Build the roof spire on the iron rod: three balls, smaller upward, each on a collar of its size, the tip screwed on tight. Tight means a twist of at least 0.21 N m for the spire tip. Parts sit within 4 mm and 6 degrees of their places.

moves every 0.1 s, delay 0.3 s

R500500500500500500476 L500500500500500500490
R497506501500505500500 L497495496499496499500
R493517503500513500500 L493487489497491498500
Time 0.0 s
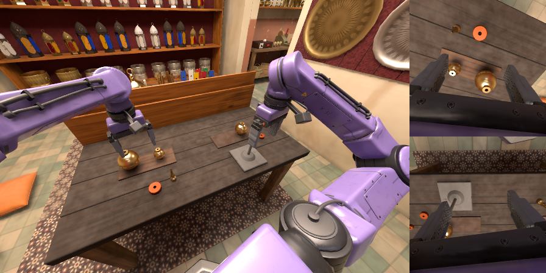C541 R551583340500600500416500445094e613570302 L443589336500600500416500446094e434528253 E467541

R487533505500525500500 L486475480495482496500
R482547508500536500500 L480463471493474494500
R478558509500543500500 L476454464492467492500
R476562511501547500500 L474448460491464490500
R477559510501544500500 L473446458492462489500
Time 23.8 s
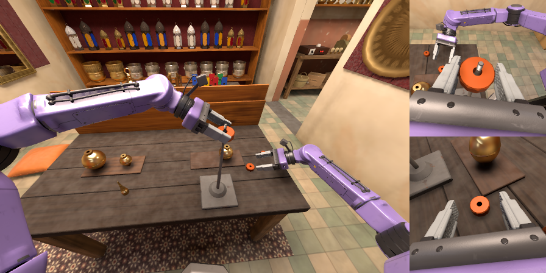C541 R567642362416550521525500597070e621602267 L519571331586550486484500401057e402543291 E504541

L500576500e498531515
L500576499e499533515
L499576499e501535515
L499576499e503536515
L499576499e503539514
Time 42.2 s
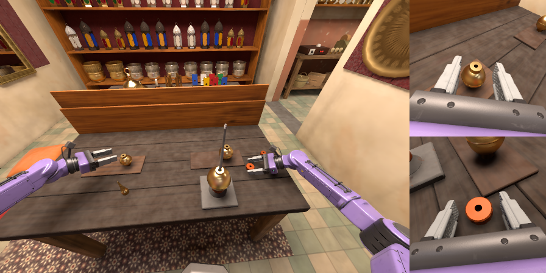C541 R560653363416550521525500597070e617607271 L391628364566534567572500430053e367581249 E504541

R500500500500500500490
R500498500500500500490
R500489500500500500490
R500476500e505493498
R497459498500499500500e508487497
R494445494500497500500e510483497
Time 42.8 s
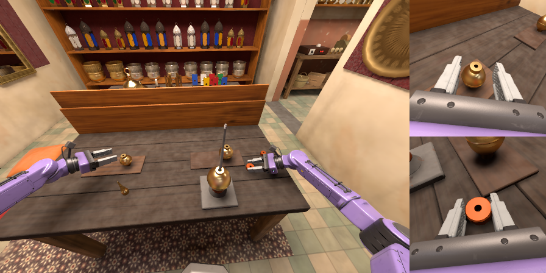C541 R560653363416550521524500597042e617607270 L391628364566534567572500430053e367581249 E504541

R488437489500494500500
R483433484500491500500
R478432480500490500500
R476432478500489501500e505479503
R474433476500488500500e502482505
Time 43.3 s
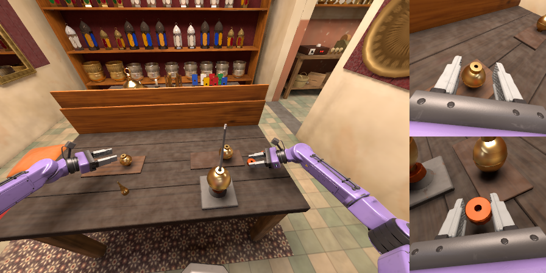C541 R558637362416550519522500598042e621600269 L391628364566534567572500430053e367581249 E504541

R474432476500488501500
R474432477500488500500
R475432477500488500500
R475432477500488500500e494479514
R475432476500488500500e491479517
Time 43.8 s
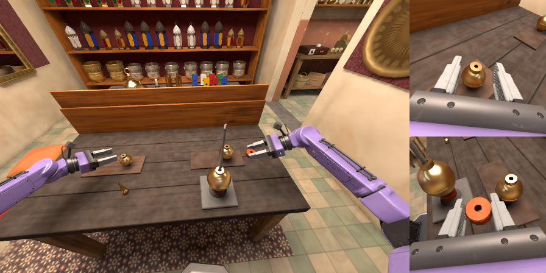C541 R549612354414550507508500600042e622593271 L391628364566534567572500430053e367581249 E504541

R475432476500488500500
R475433477500488500500e490470516 L500500500
R475433477500488501500
R475433477500488501500
R475434477500489500500e484461516
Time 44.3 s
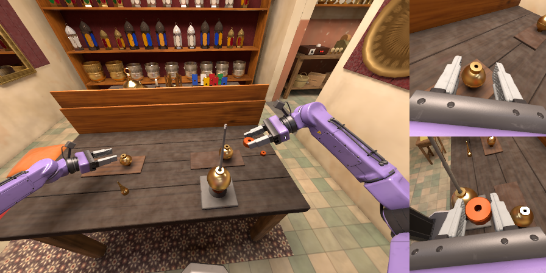C541 R539587345414550494493500600042e619584277 L391628364566534567572500430053e367581249 E504541

R476437478500489500500
R480446481500491500500
R485457485500493500500e487469507
R491472490500495500500e491478504
Re496485500
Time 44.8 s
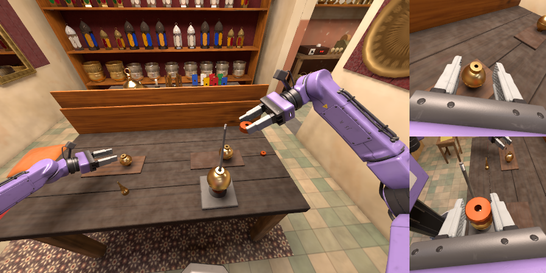C541 R530562337416550481478500597042e613570283 L391628364566534567572500430053e367581249 E504541

hold
hold
R500499500
hold
R499500500
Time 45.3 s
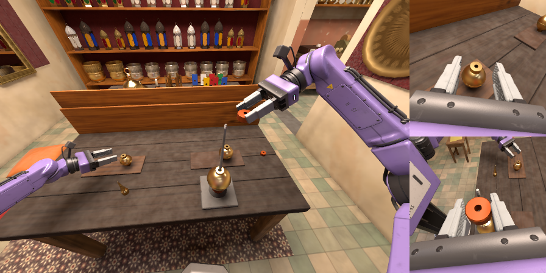C541 R527553334417550476472500596042e611564283 L391628364566534567572500430053e367581249 E504541

R492500498
R484500496
R473500492
R467501490
R467501490e492500507
R472501492e493501506
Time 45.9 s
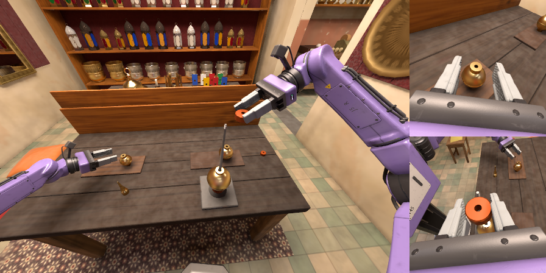C541 R523553333417550476472500596042e610564284 L391628364566534567572500430053e367581249 E504541

R481501494e495503505
R490503497
R496504498
R499505499
R500506500
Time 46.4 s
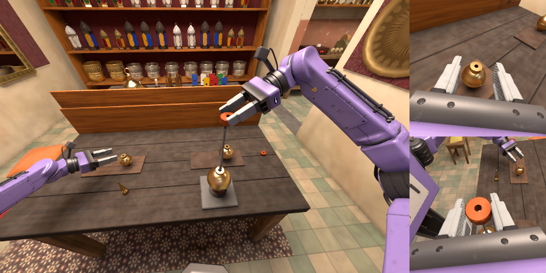C541 R514554330417550476472500596042e608564286 L391628364566534567572500430053e367581249 E504541

R500507500
R500509500
R500511500
R500512500
R500513500
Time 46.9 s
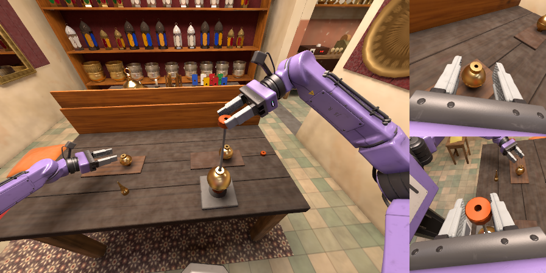C541 R513556330417550476472500596042e609565286 L391628364566534567572500430053e367581249 E504541

R500518500
R501526500
R501536500e508518496
R501546500e509523495
R500556500e510528494 Le499500500
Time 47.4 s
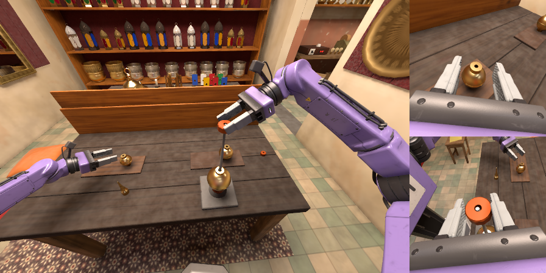C541 R513562330417550476472500596042e610567285 L391628364566534567572500430053e367581249 E504541

R500565500e510531494
R500571499
R501573499
R501571499e507528492
R500566500e504527494
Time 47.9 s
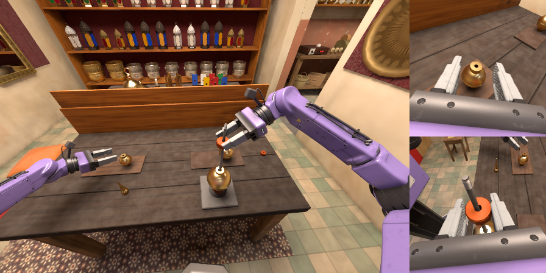C541 R513582330417550476472500596042e613577283 L391628364566534567572500430053e367581249 E504541

R500554500e502522496
R500540500e501516497
R500528500e500512498
R500520500
R500513500
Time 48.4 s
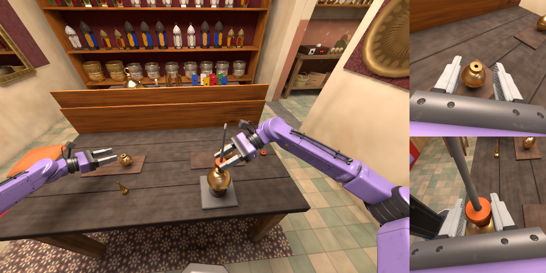C541 R513605330417550476472500596042e615586281 L391627364566534567572500430053e367581249 E504541

hold
hold
hold
R500501500500500500528
hold
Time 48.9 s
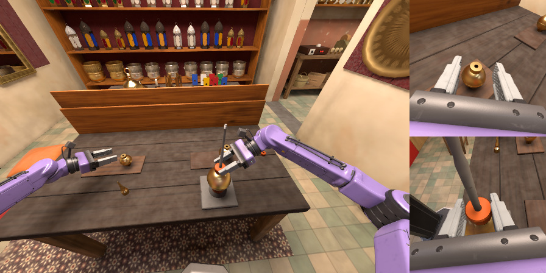C541 R513611330417550476472500596042e615588281 L391628364566534567572500430053e367581249 E504541

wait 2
R502499500
R510497503
R521494507
R535492514500502500500
R544492522499504501500
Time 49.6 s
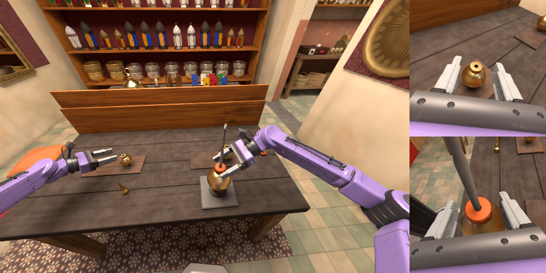C541 R513611330417550476472500596070e615588281 L391628364566534567572500430053e367581249 E504541

R545497536499509503500e508501490
R540503549499515505487e502506497
R532510561499520507500e497512501
R527514567499523508500e493514505
R524517570500524508500
